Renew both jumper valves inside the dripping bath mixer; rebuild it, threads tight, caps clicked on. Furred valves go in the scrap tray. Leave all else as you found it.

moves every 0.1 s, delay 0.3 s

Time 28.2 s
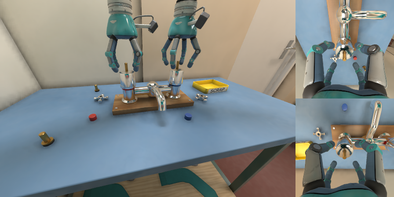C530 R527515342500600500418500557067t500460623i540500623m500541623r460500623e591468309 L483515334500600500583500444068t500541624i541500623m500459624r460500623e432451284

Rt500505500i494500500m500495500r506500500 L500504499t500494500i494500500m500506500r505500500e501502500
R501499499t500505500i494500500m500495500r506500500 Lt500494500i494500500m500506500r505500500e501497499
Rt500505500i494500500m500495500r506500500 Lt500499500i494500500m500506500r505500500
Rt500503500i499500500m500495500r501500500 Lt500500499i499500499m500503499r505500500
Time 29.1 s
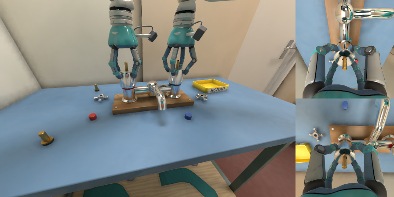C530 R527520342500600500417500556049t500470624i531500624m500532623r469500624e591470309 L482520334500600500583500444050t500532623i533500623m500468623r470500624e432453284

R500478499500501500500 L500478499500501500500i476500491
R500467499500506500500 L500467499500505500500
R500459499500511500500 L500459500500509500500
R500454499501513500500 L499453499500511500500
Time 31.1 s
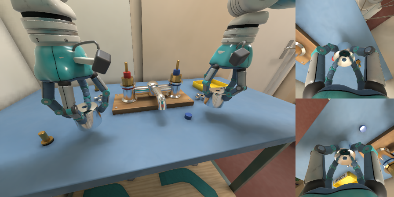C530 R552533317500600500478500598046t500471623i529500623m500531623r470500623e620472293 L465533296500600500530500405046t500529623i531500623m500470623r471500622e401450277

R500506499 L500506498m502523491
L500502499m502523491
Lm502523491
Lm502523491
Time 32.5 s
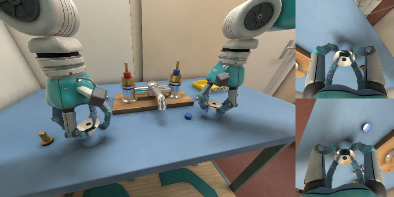C530 R553542316500600500493500600049t500469623i531500624m500532623r468500624e620477293 L465542295500600500517500401049t500530623i533500624m500468623r470500623e402457278

R500473500501506500500m500503500r497500500 L501474501500505500500m500497500r495500500
R500462501500511500500 L502464505500510500500e501478495
R496456504500514500500 L506459514500513500500t500501500
R492456507500515499500 L510459522500514500500
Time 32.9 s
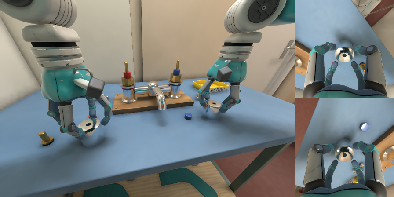C530 R553538316500600500495500600058t500465623i535500624m500536623r464500624e620475293 L465537295500600500516500401058t500535623i536500624m500464623r466500623e401455278

R486458513500515499500 L513462528500514500500
R482460518500515500500 L514465531500513501500
R478465521500515500500 L515467533500513501500
R476469524500514500500 L516468534501513500500
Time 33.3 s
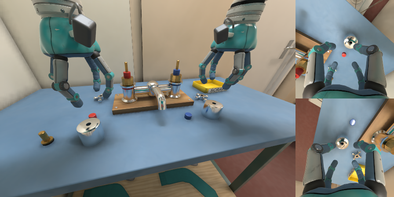C530 R550520319500600500515500599060t500463623i537500624m500537623r463500624e619468294 L468520302500600500496500400060t500537623i537500624m500463623r463500623e403447276

R473474526500514500500e467487517 L516471536501513500500
R470480528500515500500 L516476538500513500500
R469490530501515500500 L518485540500514500500
R471502528501514500500 L517498538501514500500
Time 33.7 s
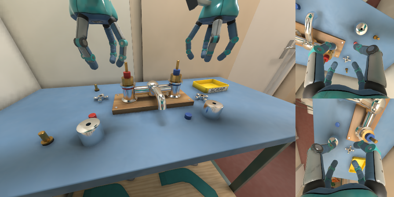C530 R541505329500600500537500593060t500463623i537500624m500537623r463500624e609462301 L475506317500600500477500403060t500537623i537500624m500463623r463500623e412444279

R481521518501514500500 L512519525501513500500
R492536507501515500500 L505536510501513500500
R499537501501515500500 L501539501501513500500
R500529499501513500500 L500531499501512500500
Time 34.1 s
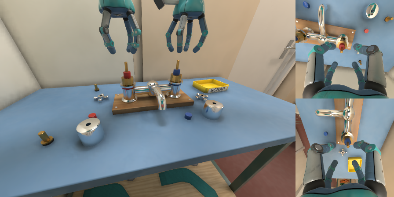C530 R528504341500600499556501583060t500463623i537500624m500537623r463500624e593460308 L482503333500600499458499409060t500537623i537500624m500463623r463500623e428447283

R500516498501508500500 L500516499500508500500
L500504499
hold
hold
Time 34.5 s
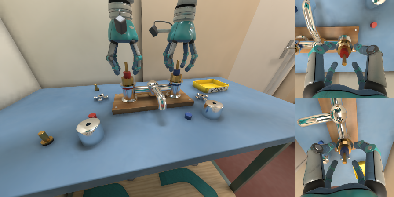C530 R527518342500600500572500570060t500463623i537500624m500537623r463500624e591468309 L482518334500600500442500419060t500537623i537500624m500463623r463500623e430457285

hold
R501508500t500504500i495500500m500496500r505500500 L500508499t500496500i495500500m500505500r504500501
R501516500t500505500i494500500m500495500r506500500 L500516498t500495500i494500500
R500515499t500505500 L501516498t500495500m500505500r505500500
R500509499t500505500i494500500m500495500r506500500 L501509499t500495500i494500500m500505500r506500500
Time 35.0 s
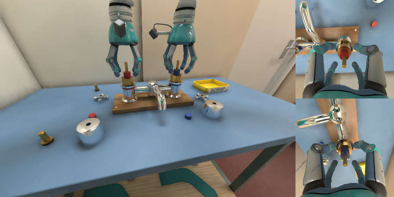C530 R527519342500600500572500569060t500463623i537500624m500537623r463500624e591468309 L482519334500600500441499419060t500537623i537500624m500463623r463500623e430458285

Rt500505500i494500500m500495500r506500500 Lt500495500i494500500m500505500r506500500
R500500499t500505500i494500500m500495500r506500500 Lt500495500i494500500m500505500r505500500
Rt500505500i494500500m500495500r506500500 Lt500495500i494500500m500505500r506500500
Rt500505500i494500500m500495500r506500500 Lt500495500i494500500m500505500r506500500
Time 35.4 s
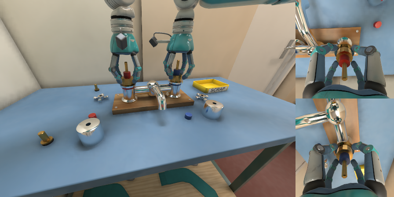C530 R527525342500600500573500569050t500469623i531500624m500532623r469500624e591472309 L482525334500600499441499419049t500531623i532500624m500468623r468500623e430461285

Rt500505500i494500499m500495500r501500499 Lt500495500i494500500m500501500r506500500
Rt500499500i499500499m500495500r501500499 Lt500499500i498500499m500502499r502500499
Rt500506497i489500496m500492497r511500496 Lt500488495i481500492m500519492r519500492
Rt500518491i474500486m500476488r528500486 L500499499t500477487i466500479m500535480r534500479
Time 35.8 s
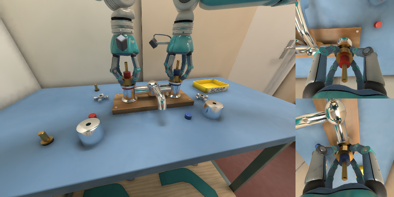C530 R527525342500600500572500569039t500474623i525500624m500527623r474500624e591472309 L482525334500600500441499419039t500525623i526500624m500473624r474500624e430461285

Rt500525487i466500479m500469481r535500479 Lt500470480i458500467m500543469r542500468
R500499499500497500500t500524487i465500478m500468480r535500478 Li459500468
R500499499500477500500m500468480r535500478 Lt500472482i460500470
R500498499499456500500t500526485i463500474m500465476r538500474e500497500 L500498500501496500500
R500498499499446500500t500528482i460500470m500462472r541500470 L500498500501477500500i461500471e501496500
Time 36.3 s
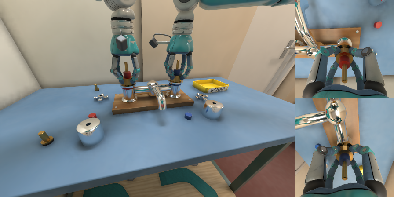C530 R527525342500600500572500569033t500477622i523500623m500523623r477500623e591472309 L482525334500600500441499419034t500522622i522500623m500475623r475500623e430461285

R500498499500444500500t500529482i459500469m500461471r541500469 L499498500500456500500
R500499499500444500500 L499498501500446500500
R500499499499444500500m500463472 L498498501500443501500
R500500500499444500500t500526484i464500474m500466476r537500473 L498498500500443501500
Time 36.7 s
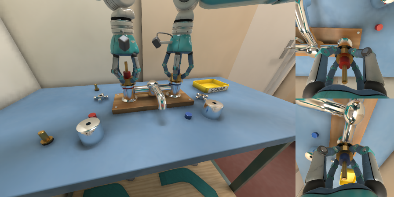C530 R527525342500600500528500596032t500477622i522500622m500523622r477500623e591471309 L483525334500600500452500412033t500521622i521500622m500474623r475500623e430460285

R500500500499444500500t500526485i465500475m500467477r536500475e500498500 L497498500500443501500e502492499
R500500500499444500500t500523488i468500480m500470482r532500480 L497498500500443500500
R500500500499444499500t500525486i465500476m500467478r536500476 L497498499500443501500
R500500500499444499500t500528482i462500471m500464473r538500471 L496498499500443501500
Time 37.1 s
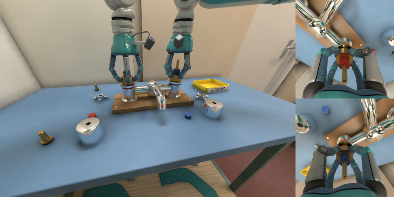C530 R527525342500600501448499585031t500478622i521500622m500522622r478500622e591471309 L483525334500600500530500405033t500521622i522500622m500474623r476500623e431459285

R500500500499445499500t500529481i461500469m500463471r540500469 L496498498500443501500
R500500500499445499500 L496498498500443501500
R500500500500444499500e498498500 L496498497500443501500e503490498
R499500499500444499500 L496498496500443501500t500473483i462499471m499542469r541499469e503489498
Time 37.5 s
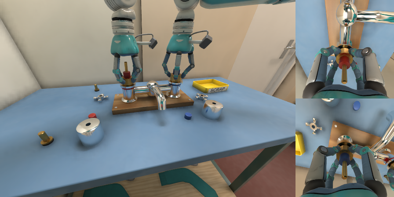C530 R527525342499600500402499519031t500478622i521500622m500522622r478500622e591471309 L483525334500600500591500458033t500521622i522500622m500474623r476500623e432456285

R499500499500444499500 L496498496500443501500i462499471m499542469r541499469e503490498
R499500499500445499500 L497498496499444501500i462499471m499542469r541499469e503493498
R499500499500445499500 L497498495499444500500i462498471m499542469r541498469e504492499
R499500499500444499500 L498498495500443500500i462498472m499542469r541498469
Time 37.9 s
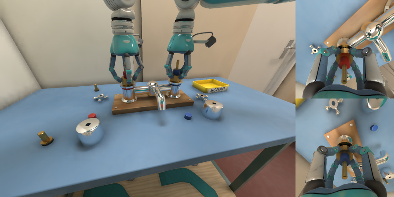C530 R527525342499600500420499441031t500478622i521500622m500522622r478500622e591471309 L483525335500600501592499539033t500521622i522500622m500475623r475500623e434453284

R499500499500444499500 L498498495500443501500i462498472m499542469r541498469
R499500499500444500500 L499498495499444501500i462498472m498542469r542498469
R500500499500444500500 L499498495499444501500i462498472m498542469r542498469
R500500499501444500500e500499500 L500498496500444501500i462498472m498542469r542498469
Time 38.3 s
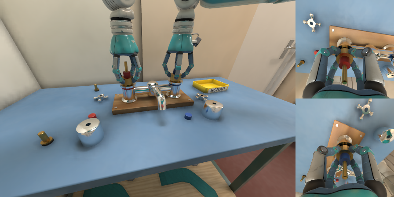C530 R527525342499600500489499401031t500478622i521500622m500522622r478500622e591471309 L483525335501600501533499594033t500521622i521500622m500475623r475500623e436450283

R500500499501448500500 L500498496500443501500i462498472m498542469r542498469
R500500499501468500500 L500498497500443500500i462498472m498542468r542498469
R500500499500488500500 L500499497500448500500i462498472m498542468r542498469
L500498498500467501500i462498472m498542469r542498469
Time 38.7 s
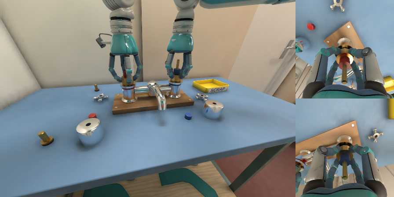C530 R527525342500600499566500425031t500478622i521500622m500522622r478500623e591471309 L482525335500600500454500589033t500521622i521500622m500475623r475500623e439447282

L500499498500488501500i463498472m498542469r542498469
Li463498473m498542470r542498469
Lt500474484i463498473m498542470r542498469
Rt500528482i461500470m500463472 Lt500480489i470498481m498534479r534498479
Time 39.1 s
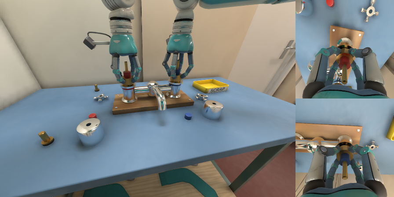C530 R527525342500600499585500447031t500478622i521500622m500522622r478500623e591471309 L482525334500600500408500538033t500521622i521500622m500475623r475500623e441444281

Rt500521488i470500480m500471481r531500480 L500498499t500493497i488499495m499513495r513499495
R500499499t500505497i491500495m500491495r510500495 Lt500501500i501500500m500499500r499500500
Rt500492501i508500501m500508501r492500501 Lt500502500i502500500m500498500r498500500
Rt500490501i511500501m500511501r489500501 L500498499500503500500t500503500i503500500m500498500r498500500
Rt500490501i513500501m500512501r488500501 L500498498500523500500t500503500i503500500m500497500r497500500
R500499499501504500500t500495501i509500501m500508501 L500498499499544500500t500507500i507500500m500495500r496500500
R500498499501523500500t500499500i503500500m500502500r497500500 L501498499499553500500t500506501m500497500r496500500
